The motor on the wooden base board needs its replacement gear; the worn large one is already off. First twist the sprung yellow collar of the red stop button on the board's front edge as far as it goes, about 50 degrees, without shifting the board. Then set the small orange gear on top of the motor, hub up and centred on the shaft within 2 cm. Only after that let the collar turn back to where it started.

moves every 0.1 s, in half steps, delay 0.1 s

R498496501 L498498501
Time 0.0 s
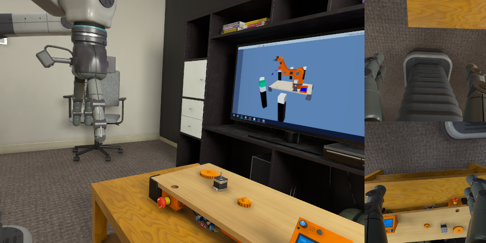C509 R457520358500600500443500582126t500425646i512574647m488574647e406427285 L411514457500600500556500417126t500575645i512426647m488426647e317455442

L499498498
L506498494498504497500
L517500485493510493500
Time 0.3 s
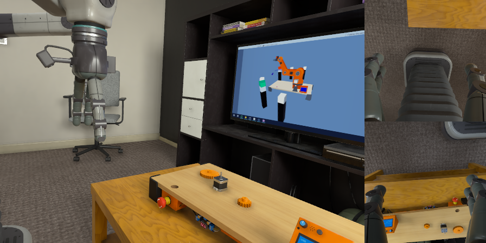C509 R457520359500600500443500582126t500425646i512574647m488574647e406427285 L411514457500600500556500417126t500575645i512426647m488426647e317455442

L528500473490516487500
L540500461487520482500e509498506
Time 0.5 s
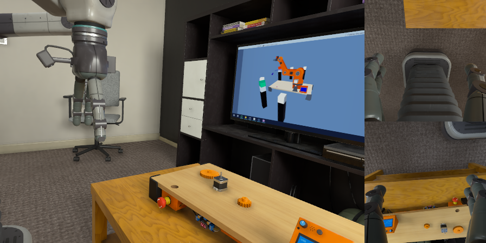C509 R457520359500600500443500582126t500425646i512574647m488574647e406427285 L413514456502600498554497416126t500575645i512426647m488426647e317455442

R497498499 L551498450484526477500e512498512
L562496441479532470500e515496512
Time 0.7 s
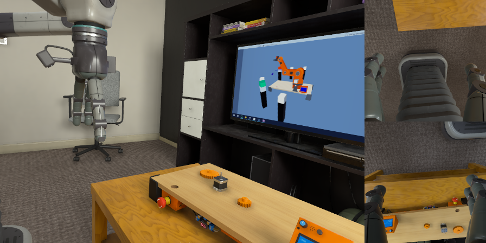C509 R457520359500600500443500583126t500425646i512574647m488574647e406427285 L418515450509599491545488411126t500575645i512426647m488426647e319455443

L571490428476536465500e516496511
L576482418474538462500e519496512
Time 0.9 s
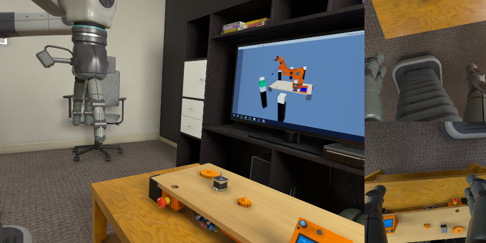C509 R457520358500600500444500583126t500425646i512574647m488574647e406427285 L424514445516598485535480409126t500575645i512426647m488426647e320455444

L579474411473538456500e520496513
L580464406473536449500e520494513
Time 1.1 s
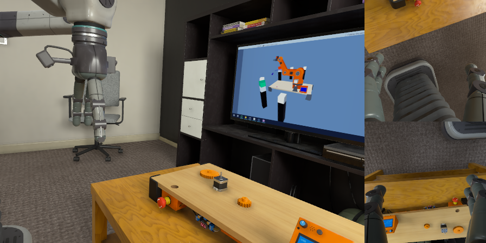C509 R457520358500600500443500582126t500425646i512574647m488574647e406427285 L434512434527591470515465407126t500575645i512426647m488426647e323454446

L582452400473534444500e521492515
L578442402473530441500e524490516
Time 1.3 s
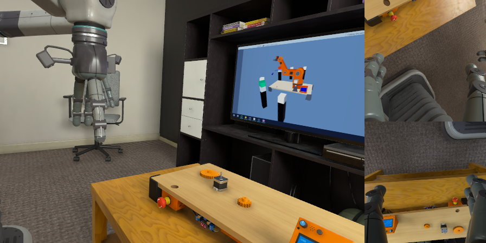C509 R457520358500600500443500583126t500425646i512574647m488574647e406427285 L441510426536584460500457410126t500575645i512426647m488426647e324454446

L578432409473524437500e527490516
R498496501 L576424418474518436500e528488518
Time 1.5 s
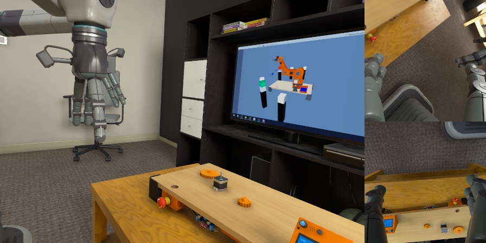C509 R457520358500600500443500583126t500425646i512574647m488574647e406427285 L450504415546572448481451415126t500575645i512426647m488426647e327453448

L574418429476508438500e529488517
L571412444473494441500e527488514
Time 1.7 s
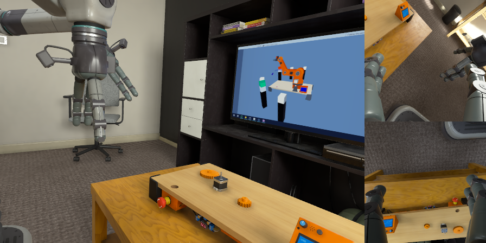C509 R457520358500600500443500582126t500425646i512574647m488574647e406427285 L458496405557555438464449422126t500575645i512426647m488426647e330451450

L567412463473482449500e528488511
L564418482476474454500e528486511
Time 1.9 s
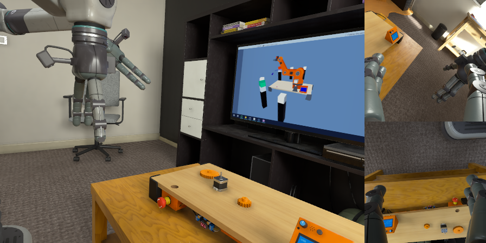C509 R457520359500600500443500582126t500425646i512574647m488574647e406427285 L468485398569531435453451427126t500575645i512426647m488426647e334449452

L558432499480466460500e530484510
L551448518485460472500e528484511
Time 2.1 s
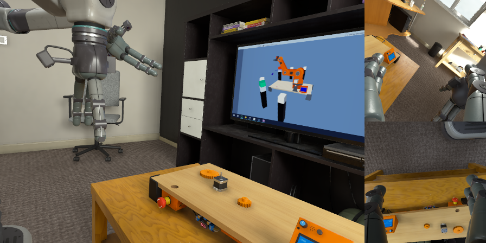C509 R457520359500600500443500582126t500425646i512574647m488574647e406427285 L474478397577518438452452426126t500575645i512426647m488426647e336449452

L546464533490456480500e528484511
L539484544494452490500e529484508
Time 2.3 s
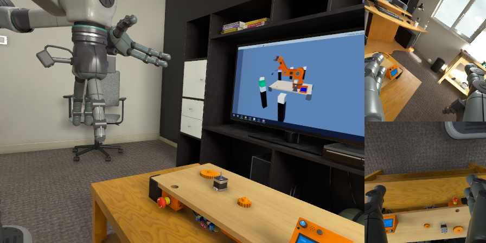C509 R457520358500600500443500583126t500425646i512574647m488574647e406427285 L480472398586506449458452423126t500575645i512426647m488426647e339447453

L531502554499450498500e528484507
L520518558504452510500
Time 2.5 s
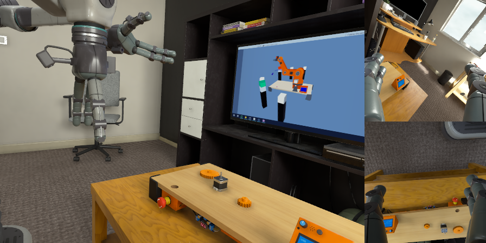C509 R457520359500600500443500582126t500425646i512574647m488574647e406427285 L485471403594501465470452418126t500575645i512426647m488426647e342445455

L508532559508454516500
L498542558509456523500e524484504
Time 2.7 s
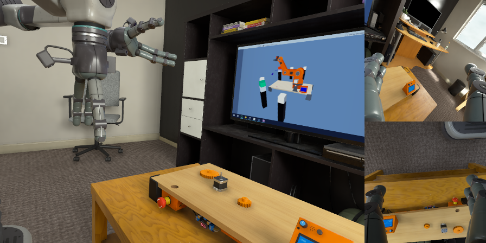C509 R457520359500600500443500583126t500425646i512574647m488574647e406427285 L488474411599505486490453412126t500575645i512426647m488426647e345443456

L489550554512460528500e525482506
L482552551513464532500e523482507
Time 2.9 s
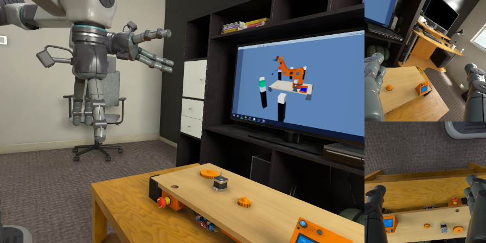C509 R457520359500600500443500583126t500425646i512574647m488574647e406427285 L488479418599514502508456410126t500575645i512426647m488426647e347441457

L473552545512470535500e521484504
L469548538512474535500e518484503
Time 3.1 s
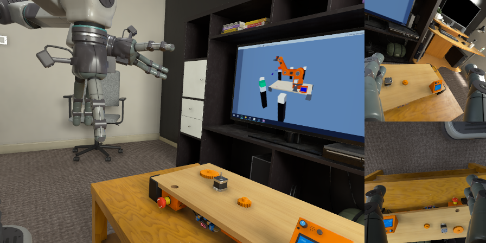C509 R457520359500600500443500582126t500425646i512574647m488574647e406427285 L486486423595526515524463410126t500575645i512426647m488426647e349440457

L466542533511480533500e517486501
L465540527510482531500e514488501
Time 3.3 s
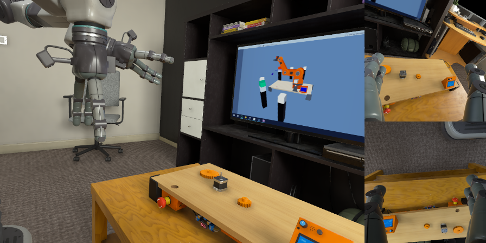C509 R457520359500600500443500583126t500425646i512574647m488574647e406427285 L482491427590536525536471411126t500575645i512426647m488426647e351439458

L469530522510486527500e514490501
L472524515508490524500e512492500
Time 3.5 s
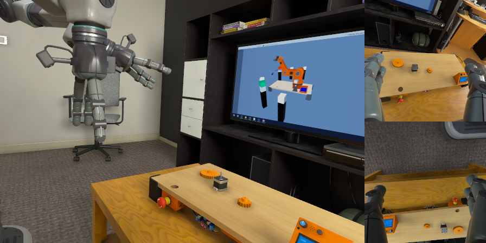C509 R457520359500600500443500582126t500425646i512574647m488574647e406427285 L480495430585543530542477412126t500575645i512426647m488426647e351438458

L476518515504492518500e509492499
L485508509502496511500e506492499
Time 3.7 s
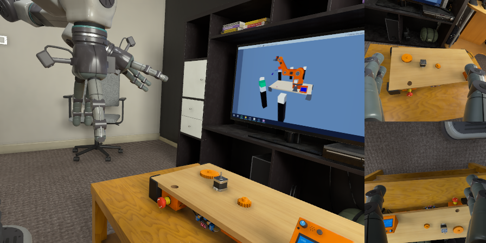C509 R457520359500600500443500583126t500425646i512574647m488574647e406427285 L477498431580549535548483414126t500575645i512426647m488426647e352438458

L490502504501498506500e505496497
hold
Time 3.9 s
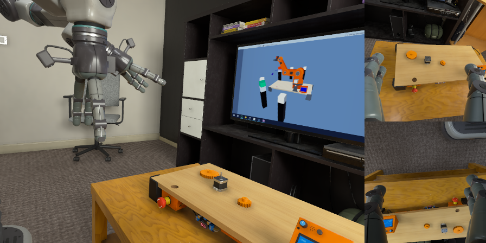C509 R457520359500600500443500583126t500425646i512574647m488574647e406427285 L475499433577552537550486414126t500575645i512426647m488426647e352437459

hold
hold
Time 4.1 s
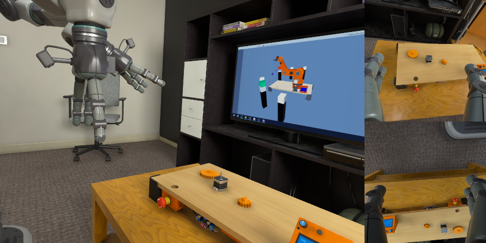C509 R457520359500600500443500582126t500425646i512574647m488574647e406427285 L474500433576553537550488414126t500575645i512426647m488426647e353437458

hold
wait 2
L496494500
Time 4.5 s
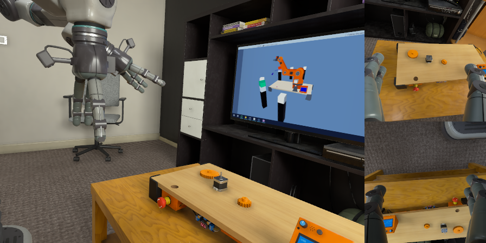C509 R457520359500600500443500583126t500425646i512574647m488574647e406427285 L475500433576553537550487415126t500575645i512426647m488426647e353437458

L494494501
hold
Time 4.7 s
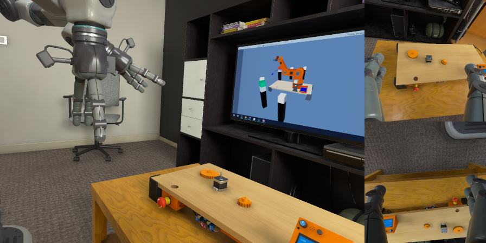C509 R457520359500600500443500583126t500425646i512574647m488574647e406427285 L474499433576553537550487414126t500575645i512426647m488426647e353437459

hold
R515486512501500497500t500501500i500499500m500499500 Lt500499500i500501500m500501500
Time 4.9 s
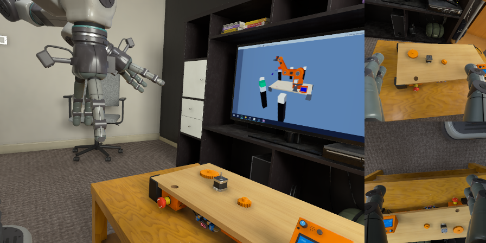C509 R457520359500600500443500583126t500425646i512574647m488574647e406427285 L474499433576553537550487414126t500575645i512426647m488426647e352437459

R534474524t500506500i500494500m500494500 Lt500493500i500507500m500507500
R554464537502500496500t500512500i500488500m500488500 Lt500488500i500512500m500512500
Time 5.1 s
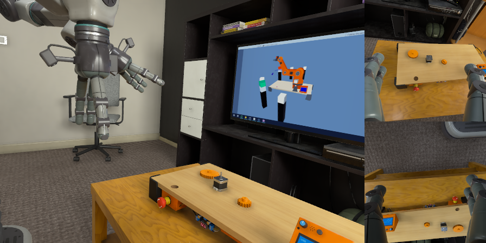C509 R461518361501600500444500583126t500427646i512571647m488571647e408428287 L474499433576553537550487414126t500573646i512428647m488428647e352437459

R566456546504500495500t500511500i500489500m500489500 Lt500489500i500511500m500511500
R575450553504500495500t500509499i500490499m500490499 Lt500491500i500511500m500511500
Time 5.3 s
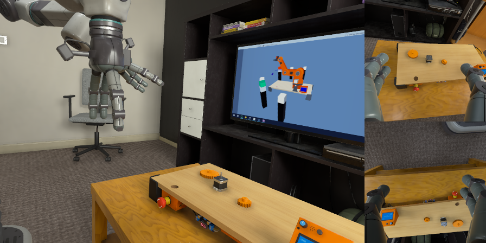C509 R466515364502600501443500582113t500434646i512564647m488564647e409428288 L474499433576553537550487414113t500566646i512436647m488436647e352437459

R579446555504500495500t500507500i500490500m500490500 Lt500493500i500511500m500511500
R580444557503500493500t500506500i500489500m500489500 Lt500495500i500511500m500511500
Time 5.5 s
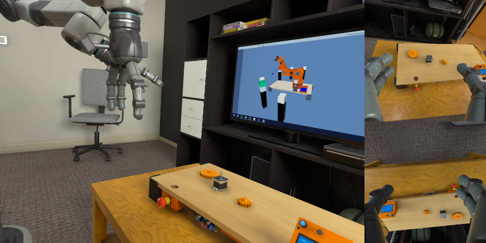C509 R474510370503600503444500583102t500439646i512559647m488559647e413429293 L474499433576553537550487414102t500561646i512441647m488441647e352437459

R579446555503500493500t500506500i500488500m500488500 Lt500495500i500511500m500511500
R580446557504500495500t500507500i500489500m500489500 Lt500494500i500511500m500511500
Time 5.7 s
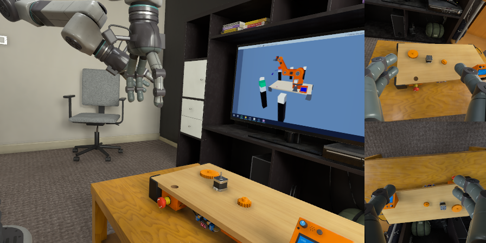C509 R483505375506600504443500582092t500443646i512552647m488552647e418431299 L474499433576553537550487414092t500557646i512448647m488448647e352437459

R580446557504500495500t500507500i500489500m500489500 Lt500492500i500511500m500511500
R578448553503500493500t500508500i500495500m500495500 Lt500491500i500511500m500511500
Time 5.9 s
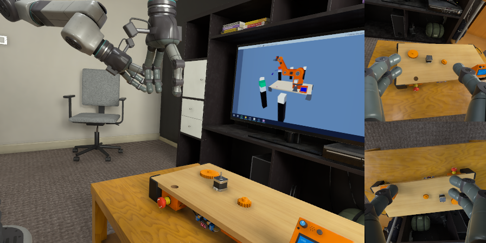C509 R492499381507600505444500583081t500447646i512545647m488545647e422431306 L474499433576553537550487414082t500554646i512455647m488455647e352437459

R579446555505500492500t500508500i500495500m500495500 Lt500491500i500505500m500505500
R579444555505500492500t500509500 L497496499t500491500i500505500m500505500
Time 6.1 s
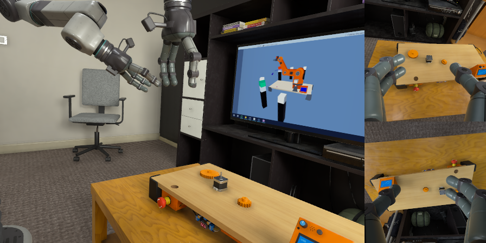C509 R501494387509599506443500582073t500452646i512541647m488541647e427431313 L474499433576553537550487414070t500548646i512461647m488461647e352437459

R578446553503500493500t500501500i500496500m500496500 Lt500491500i500504500m500504500
R579446555503500493500t500512499i500488499m500488499 Lt500491500
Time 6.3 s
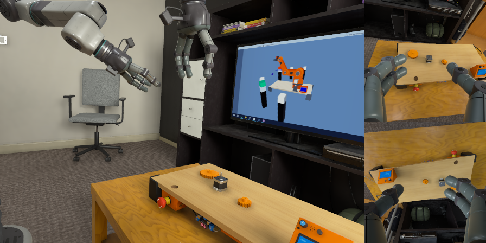C509 R510489393511599508443500582066t500457646i512539647m488539647e432429320 L474499433576553537550487414063t500543646i512463647m488463647e352437459

R579446555503500493500t500503500i500500499m500500499 Lt500497499i500505499m500505499
R567454548503500493500t500510499i500496499m500496499 Lt500487497i500512498m500512498
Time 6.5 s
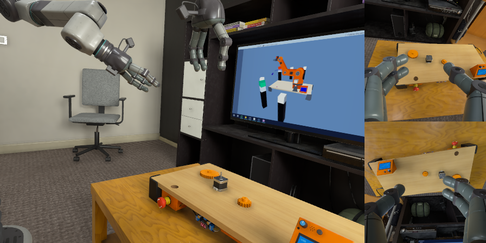C509 R521482400513599509443500582054t500462646i512533646m488533646e438424333 L474499433576553537550487414055t500537646i512466647m488466647e352437459

R557458540503500493500t500498500i500506500m500506500 Lt500497499i500502499m500502499
R543466532 Lt500500501i500497500m500497500
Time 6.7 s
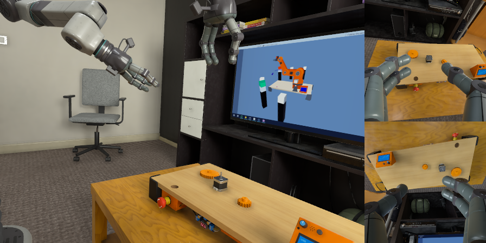C509 R526479403515598510443500582054t500464645i512535646m488535646e440422337 L474499433576553537550487414044t500533645i512471646m488471646e352437459

R531474523502500496500 Lt500504501i500494501m500494501
R516482514
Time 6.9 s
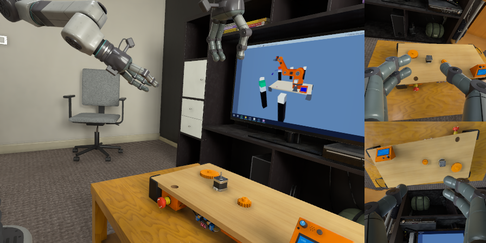C509 R531476406515598511443500582060t500461645i512538646m488538646e442419343 L474499433576553537550487414049t500534645i512468646m488468646e352437459

hold
hold
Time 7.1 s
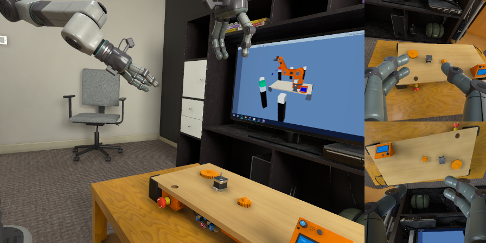C509 R532475407516598511443500582061t500460646i512539646m488539646e443417345 L474499433576553537550487414052t500535645i512466647m488466647e352437459

hold
hold
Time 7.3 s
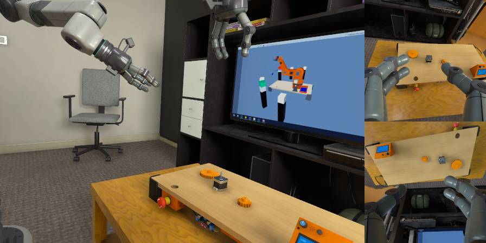C509 R532475407516598511443500582062t500460645i512539646m488539646e443417345 L474499433576553537550487414052t500535645i512466647m488466647e352437459

hold
R496496500
R493494500
hold
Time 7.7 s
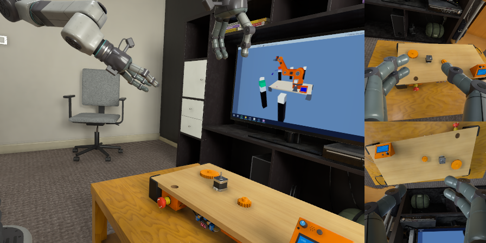C509 R532475407516598511443500582062t500460646i512539646m488539646e443417345 L474499433576553537550487414052t500535645i512466647m488466647e352437459

hold
hold
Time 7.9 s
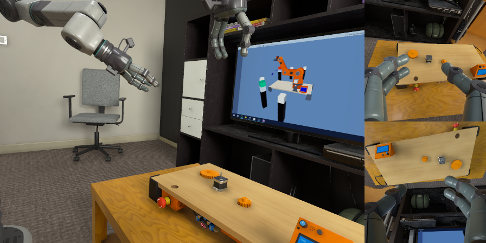C509 R532475407516598511443500582062t500460645i512539646m488539646e443418345 L474499433576553537550487414052t500535645i512466647m488466647e352437459

hold
R498502501 L497502499e500508493
R498510501e500514512 L497510499e495520489
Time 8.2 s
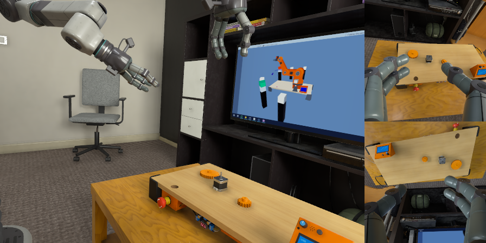C509 R532475407517598511443500582062t500460646i512539646m488539646e443418345 L474500433576553537550487414052t500535645i512466647m488466647e352438459

R496518500e501524509 L496520500e493532488
R496524500e503532505 L497524502e492540491
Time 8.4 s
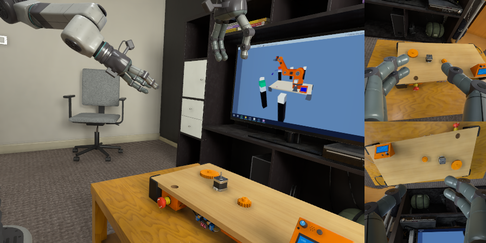C509 R532477407516598511443500582062t500460645i512539646m488539646e443419345 L474501433576553537550487415052t500535645i512466647m488466647e351439458

R497530499e504540502 L497532499e493548493
R497538499e504546502 L497536499e495554491
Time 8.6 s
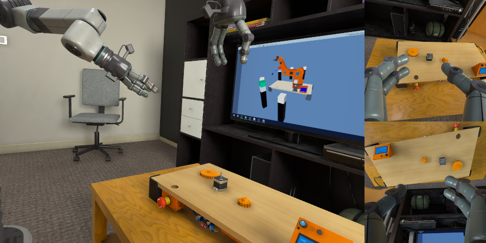C509 R532481407516598511443500582062t500460645i512539646m488539646e443425345 L474506433576553537550487414052t500535645i512466647m488466647e350446457

R497544499500500500500e505548504 L497544499e497554492
R497548499e505548504 L497550502e501550494
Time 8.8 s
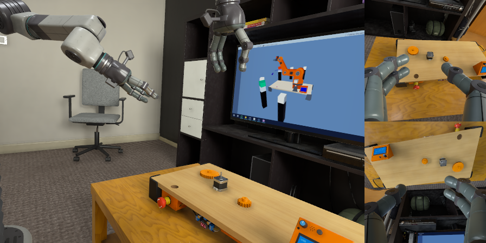C509 R532485407516598511443500582062t500460645i512539646m488539646e443428345 L474510432576553537550487414052t500535645i512466647m488466647e349449456

R497546502e505548504 L497548502e504548500
R497540502e506548501 L497540502e505548504
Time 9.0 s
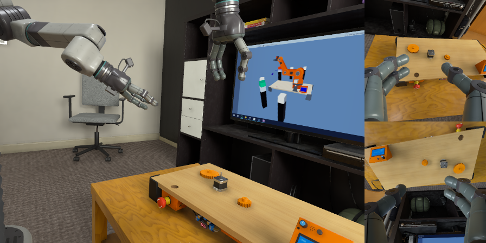C509 R532491407516598511443500582062t500460645i512539646m488539646e444433345 L474516433576553537550487414052t500535645i512466647m488466647e349454456

R497536499500500500500e507548500 L498536501e505548504
R496536498e507548500 L497536499e505548504
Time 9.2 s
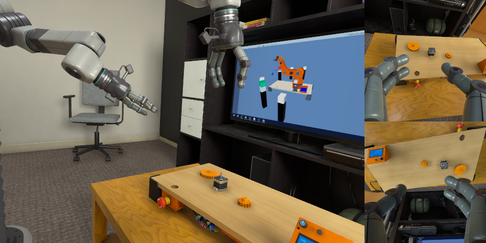C509 R532495407516598511443500582062t500460645i512539646m488539646e444438344 L474520433576553537550487414052t500535645i512466647m488466647e349460456

R497538499e507546500 L497536499e505546504
R497536499e507546500 L498536501500500500500e506546506
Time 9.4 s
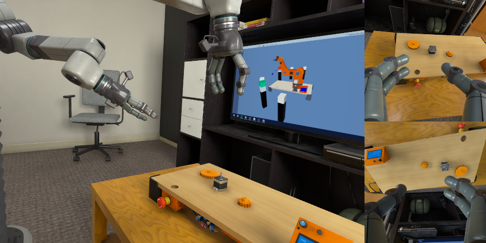C509 R532500407516598511443500582062t500460646i512539646m488539646e444444344 L474525433576553537550487414052t500535645i512466647m488466647e349465457

R496538500e507548500 L498538501e506548506
R496538500e509548499 L497538499e506548506
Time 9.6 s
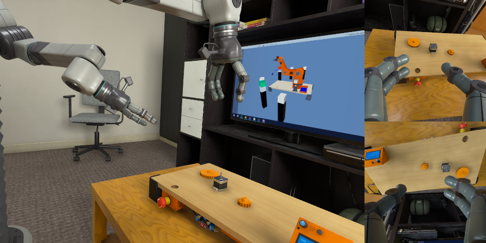C509 R532504407516598511443500582062t500460646i512539646m488539646e445449343 L474529433576553537550487414052t500535645i512466647m488466647e349470458

R496542500e509550499 L496542500e505550504
R497538499e509548499 L497540499e506550506
